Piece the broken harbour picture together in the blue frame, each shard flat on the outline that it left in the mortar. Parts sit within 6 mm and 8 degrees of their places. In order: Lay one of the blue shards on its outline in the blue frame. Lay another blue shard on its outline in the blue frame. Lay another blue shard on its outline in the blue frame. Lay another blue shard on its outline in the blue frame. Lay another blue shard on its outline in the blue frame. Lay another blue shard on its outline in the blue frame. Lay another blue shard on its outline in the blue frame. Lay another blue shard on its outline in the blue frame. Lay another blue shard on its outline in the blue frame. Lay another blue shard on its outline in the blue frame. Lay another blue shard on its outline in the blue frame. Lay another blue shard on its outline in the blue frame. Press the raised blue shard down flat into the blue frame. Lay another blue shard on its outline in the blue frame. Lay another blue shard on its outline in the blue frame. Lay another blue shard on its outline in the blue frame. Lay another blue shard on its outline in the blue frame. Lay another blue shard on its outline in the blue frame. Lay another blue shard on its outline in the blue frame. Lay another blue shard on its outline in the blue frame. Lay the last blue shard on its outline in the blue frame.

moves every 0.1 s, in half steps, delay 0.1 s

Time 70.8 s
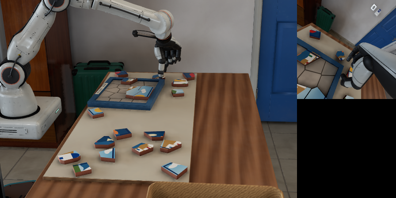C522 R514658723499600500520500598039t521525667i521608668m509562605r486557594l470555584e407565682

R586524498501496497500
R559524499501496497500
R536520498
R515508498500500496500
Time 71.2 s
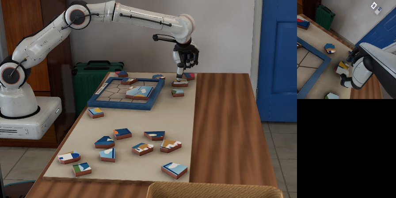C522 R531663723498600500516500599039t521525667i521608668m509562605r486557594l470555584e425582682

hold
hold
hold
R495502498
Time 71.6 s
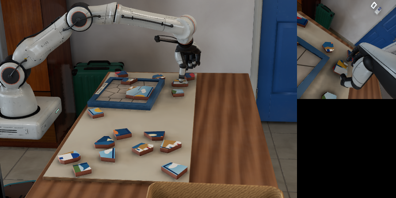C522 R533663723500600500517500599039t521525667i521608668m509562605r486557594l470555584e427584683

hold
hold
hold
R493510499500498500500
R491522500
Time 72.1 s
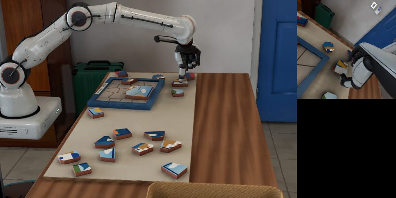C522 R533663723500600500517500599039t521525667i521608668m509562605r486557594l470555584e427583683

R494530501
R496528500
R495522498
R495512498
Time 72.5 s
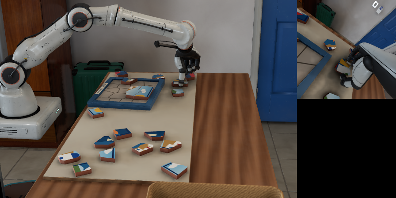C522 R532669723500600500516500599039t521525667i521608668m509562605r486557594l470555584e428584683

R495508498
hold
hold
Rt501505491i501495491
hold
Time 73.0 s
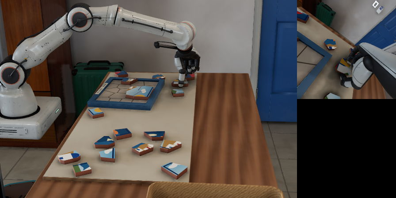C522 R532670723500600500516500599038t521525666i521607668m509562605r486557594l470555584e428584683

Rt501504496i500500501
Rt499505504i500494504m500500498r500501498l500500499
Rt500510504i502486502m500499495r500500496l501500496
Rt501516500i503481496r500500496
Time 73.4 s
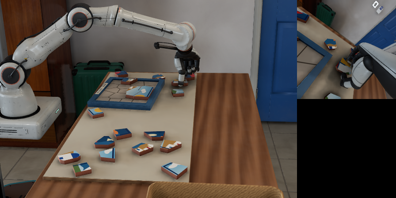C522 R532670723500600500516500599035t522528663i521607666m509562604r486557593l470555584e428584683

Ri502483496m500500495r500500496l501501496
Rt501517495i502483494m500500495r499500496l501501496
Rr499500496
Rm500500496r500501496l500501497
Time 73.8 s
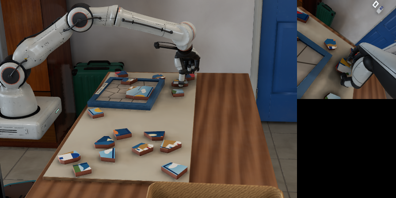C522 R532670723500600500516500599034t521529664i521605666m509562597r486557587l470556578e428584683

Rm500500496r500501496l500501497
R496500497
R496496497m500501496r499501497l500501497
R497486499
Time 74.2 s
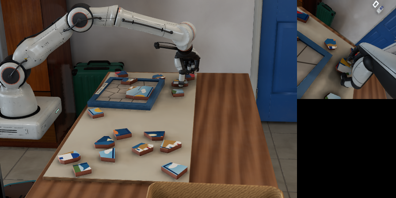C522 R532670723500600500516500599034t521528664i521605665m509561592r486558583l470557575e428585683

R496472500m500502498r500502498l500501498
R485462494
R471460484m500501499r500502498l500501499
R450462471500502500500
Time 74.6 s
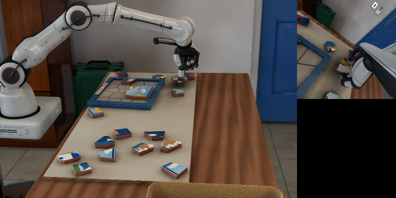C522 R531664722500600500516500599035t521528664i521605665m509564590r486559580l469559572e426583682

R423466456500504500500
R405474448500504500500
R400484443500504500500
R403492444499504503500
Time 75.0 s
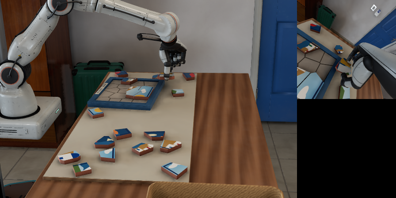C522 R514658712502600500519499598035t521528664i521605665m509564589r486560579l469559572e411567679

R402498442
R403500444500502504500
R403500444499504503500
R402502442499504503500
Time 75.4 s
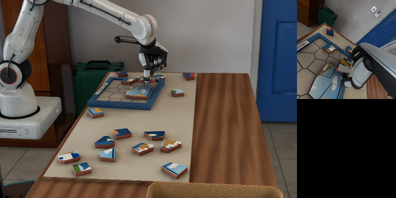C522 R494657700502600501522499598035t521528664i521605665m509564589r486560579l469559572e393556675

R403504444
R409510448498502505500
R419512453498504505500
R436514462
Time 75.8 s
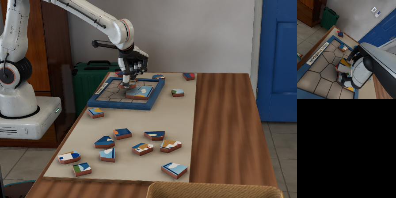C522 R474658688502600501524499597035t521528664i521605665m509564589r486560579l469559572e376551675

R457512476499502503500
R474508487
R489504492
R496502497
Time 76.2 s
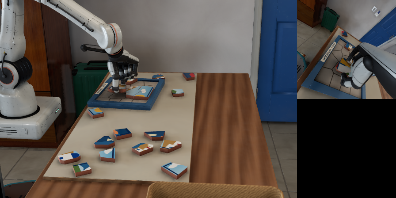C522 R466660683501600501526499597035t521528664i521605665m509564589r486560579l469559572e369549675

hold
hold
hold
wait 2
R497502499
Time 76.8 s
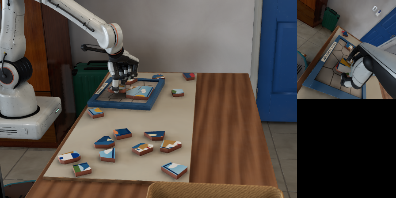C522 R466660683500600500526500597035t521528664i521605665m509564589r486560579l469559572e370550675

R496506497499500503500
R496510497
R496512497
R497510499
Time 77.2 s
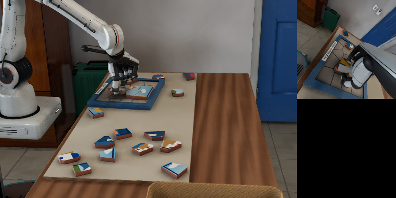C522 R466662683499600500526500597035t521528664i521605665m509564589r486560579l469559572e371550675

R497510499
R497510499
R497510499t503517495r499501500
R500510500
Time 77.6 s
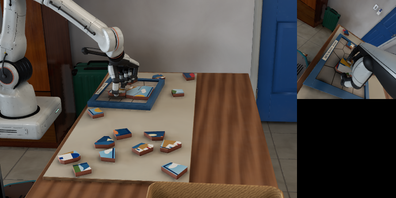C522 R466664683499600500526500597035t521528664i521605665m509564589r486560579l469559572e372550674

R498508501
R497506499
hold
hold
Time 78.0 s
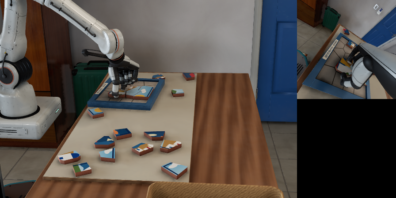C522 R466666683499600500526500597035t523528663i521605665m509564589r485561580l469559572e373550674

hold
Rt500510498i501490498
R497498499t500502500i500498500
R497494499t500499502i500501502
R498490501t500500502i500501503
R498484501t500499505i500501505
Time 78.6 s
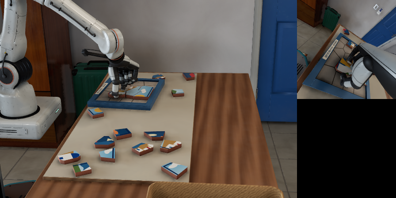C522 R466665683499600500526500597037t522527664i521607666m509564589r485561580l469559572e373550674

R497480499t500500505i500501505
R497478499t500498505i500501503m500499503r500499502l500499502
R498480497500502500500t500498503i500501501m500499508r500500505
R496482480500508500500m500497510r500498505l501497507
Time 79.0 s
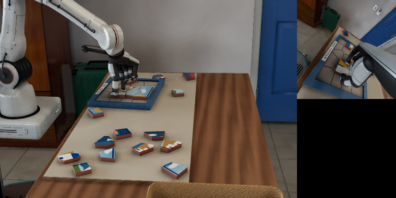C522 R466661683499600500526500597039t522526670i521609672m509564590r485561580l468559572e371550675

R495486455500516500500m500499510r500498509l501499504
R497488420500522500500t499499500m500500508l501498507
R495490393500528500500i500501500r500499507l501499506
R494492378500530500500r500500503l501499505
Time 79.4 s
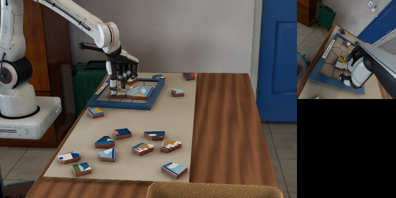C522 R466658673499600500536500593040t522524672i521609672m509561602r486558590l469557579e368549674

R495496379500530500500m500500501r500499502
R495500379498530501500l501500501
R495502379497528502500
R495504379497528502500
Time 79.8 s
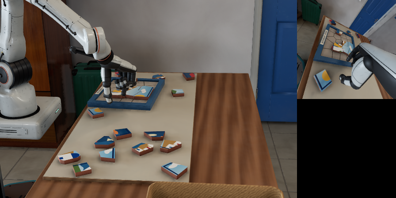C522 R466656647500600502557499582041t521523672i521610672m509562605r486557593l470555584e370550669

R495504379497530499500
R493502380497530499500
R494502378496530500500
R495502379496530500500
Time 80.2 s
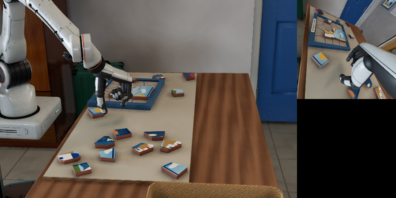C522 R465656620500600502574499568041t521523672i521610672m509562605r486557593l470555584e374552661

R497502378496530500500
R496502381497530499500
R496504381497530499500
R495508379496530500500
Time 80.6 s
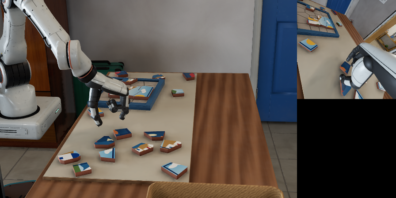C522 R465656594500600502587499549041t521523672i521610672m509562605r486557593l470555584e377556650

R498514385496528500500
R498520394497530499500
R497526412497528499500
R497524437495522498500
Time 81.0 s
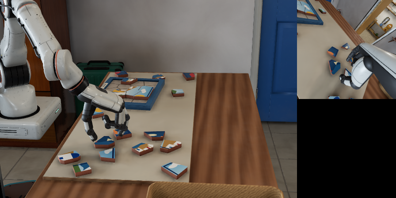C522 R464659568499600502596500529041t521523672i521610672m509562605r486557593l470555584e380563637

R498520460495516498500
R500510484
hold
hold
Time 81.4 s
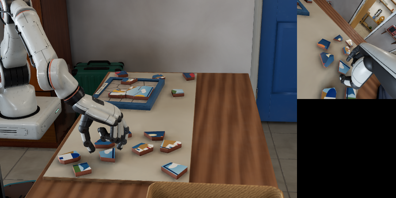C522 R464663558500600501599500517041t521523672i521610672m509562605r486557593l470555584e381566633

hold
R497502504
hold
hold
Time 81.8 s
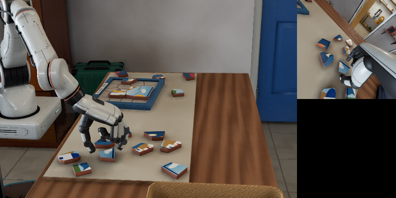C522 R464663558500600500599500517041t521523672i521610672m509562605r486557593l470555584e381565633

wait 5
R498500505
hold
hold
hold
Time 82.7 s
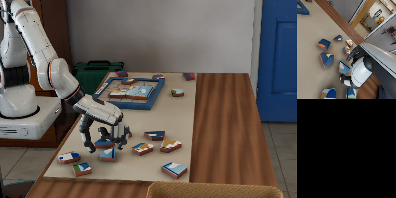C522 R464663558500600500599500517041t521523672i521610672m509562605r486557593l470555584e381565633

Rt501503494i501495491
Rt501505490
Rt500504490i501496491
Rt500503494i500500499
Rt500503500i501495498m500500499r500500499l500500499
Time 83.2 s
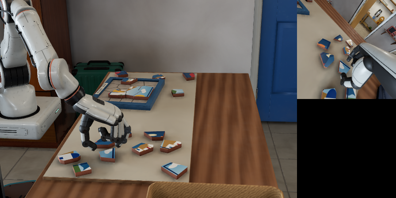C522 R464663558500600500599500517033t522528663i522604663m509562605r486557593l470555584e381565633

Rt500500498i500499498m500500501r500500501l500500501
Rt500502500i500497499m499500500r500501500l501500500
Rt500506498i500495499m500500496r500501497l501501497
Rt501499498i500501499m500500501r501500500l500500501
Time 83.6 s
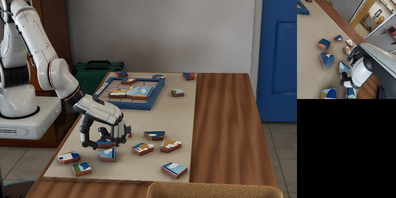C522 R464663558500600500599500517030t522530660i523602661m509562605r486557594l470555584e381565633

Rm500500502r500499501l500500501
Rt500496499
hold
hold
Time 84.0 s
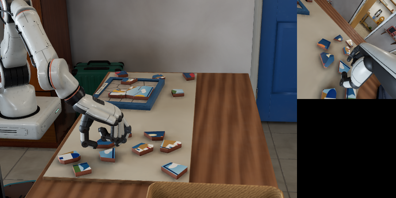C522 R464663558500600500599500517031t522530658i523603660m509562606r486557594l470556584e381565633

R501510497
R503520494500498500500
R503528496
R500526500
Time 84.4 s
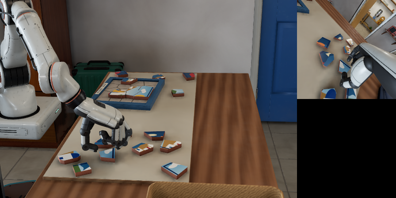C522 R465666557500600500598500518031t522530658i523603660m508562606r486557594l470556584e382566632

R497520504
R497512502
hold
hold
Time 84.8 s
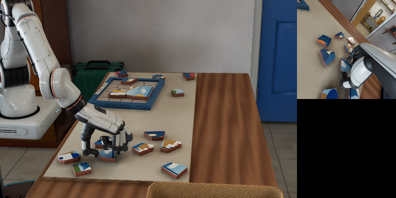C522 R465670557500600500598500518031t522530658i523603660m508562606r486557594l470556584e383567631

hold
Rt502506497i501495497
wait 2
Ri501496499
Rt500500499i501494500
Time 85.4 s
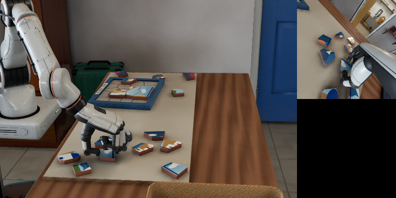C522 R465669557500600500598500518024t524535655i524598657m508562606r486557594l470556584e383567631

Rt499497501
Rt500504499i500498499m500500499
Rt501510497i501495497m500500496r500501497l500500498
Rt501515495i501490495m500499495r500500496l501500496
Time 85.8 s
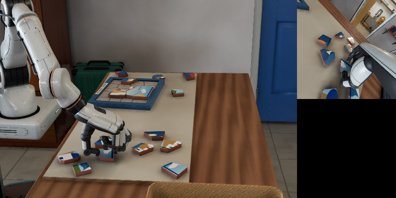C522 R465669557500600500598500518023t523534656i524594657m509562606r486557594l470556584e383567631

Rt501515495i502487494m500500495r500500496l501501496
Rt501515495i502486494m501500495r500500496l501501496
Rm501500496r500500496l501501496
Rm500500496r500501496
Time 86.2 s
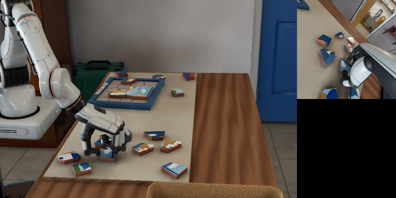C522 R465670557500600500598500518022t524536655i524596657m509562599r486557589l470557580e383567631

Rm500500496r500501496l500501497
Rm500500496r500501496l500501497
R499498503m500500496r500501496l500501497
R499494503
